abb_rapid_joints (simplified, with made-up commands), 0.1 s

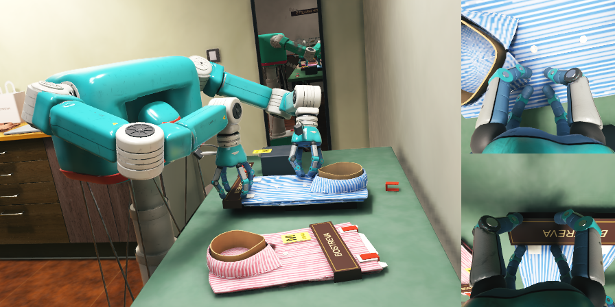R joints 72 18 -70 102 73 -96 28, 345 5 910, 0 -2 -100, 39 92 -2, 62, tips 0 -37 123, 38 0 123, 0 38 123, -38 0 123. L joints 45 45 -39 102 -106 82 -72, 471 171 913, 10 -40 -91, -56 -78 28, 26, tips 0 20 123, 21 0 123, 0 -19 123, -19 0 123. Torso joints 471. Base. Camera 982 -824 1302, -59 77 -27, 81 57 -13
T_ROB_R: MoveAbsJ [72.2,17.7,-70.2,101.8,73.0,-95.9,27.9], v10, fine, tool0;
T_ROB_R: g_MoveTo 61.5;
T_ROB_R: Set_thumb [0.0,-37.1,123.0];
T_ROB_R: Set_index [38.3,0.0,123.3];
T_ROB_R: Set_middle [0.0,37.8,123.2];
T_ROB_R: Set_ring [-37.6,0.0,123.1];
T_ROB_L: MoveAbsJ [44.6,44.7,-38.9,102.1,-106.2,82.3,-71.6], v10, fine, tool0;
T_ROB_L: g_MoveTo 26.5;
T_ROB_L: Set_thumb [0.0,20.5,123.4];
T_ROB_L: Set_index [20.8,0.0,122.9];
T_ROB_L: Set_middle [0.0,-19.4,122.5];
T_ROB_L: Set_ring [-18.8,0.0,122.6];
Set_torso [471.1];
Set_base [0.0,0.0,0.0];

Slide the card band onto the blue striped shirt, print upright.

T_ROB_R: MoveAbsJ [72.3,17.5,-70.1,100.8,72.6,-95.3,27.1], v40, fine, tool0;
T_ROB_R: g_MoveTo 46.8;
T_ROB_R: Set_thumb [0.0,-29.2,121.1];
T_ROB_R: Set_index [25.6,0.0,120.9];
T_ROB_R: Set_middle [0.0,26.3,120.8];
T_ROB_R: Set_ring [-26.1,0.0,120.9];
T_ROB_L: MoveAbsJ [44.3,44.5,-39.2,101.6,-106.4,82.0,-72.0], v40, fine, tool0;
T_ROB_L: g_MoveTo 37.6;
T_ROB_L: Set_thumb [0.0,20.2,123.4];
T_ROB_L: Set_index [20.9,0.0,122.9];
T_ROB_L: Set_middle [0.0,-30.2,126.5];
T_ROB_L: Set_ring [-31.8,0.0,126.6];
Set_base [-0.2,0.0,0.0];
